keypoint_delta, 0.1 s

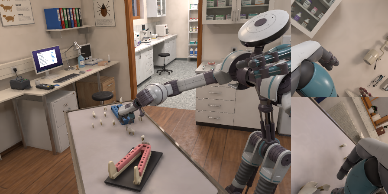R -155 670 1430, -6 89 45, -98 -13 13, 11, tips 22 36 153, 23 80 155, 9 54 93. L 250 141 595, -97 22 11, 15 17 97, 119, tips 21 14 152, 30 -130 154, 6 -130 154. Base. Camera 740, -2 33 94, 100 5 0

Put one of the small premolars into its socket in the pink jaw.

R500502500495499499504500498t499500500i500500500m500500500 L500500500 B500500500
